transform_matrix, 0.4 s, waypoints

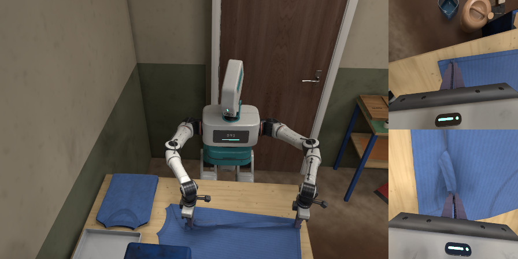R 621 -208 68, -1 0 -100, 99 -16 -1, 5. L 594 317 43, 0 0 -100, 99 -15 0, 4. Base. Camera 1509 -110 1387, -77 -6 -63, -5 100 -3
right matrix: 0.159 0.987 -0.005 0.621 0.987 -0.159 0.001 -0.208 0.000 -0.005 -1.000 0.068; gripper: 0.005
left matrix: 0.151 0.989 -0.002 0.594 0.989 -0.151 0.000 0.317 0.000 -0.002 -1.000 0.043; gripper: 0.004
base: 0.000 0.000 0.000

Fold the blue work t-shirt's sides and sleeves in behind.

right matrix: 0.161 0.987 0.000 0.630 0.987 -0.161 0.001 -0.209 0.001 0.000 -1.000 0.032; gripper: 0.007
left matrix: 0.151 0.988 -0.002 0.597 0.988 -0.151 0.002 0.317 0.001 -0.002 -1.000 0.031; gripper: 0.000
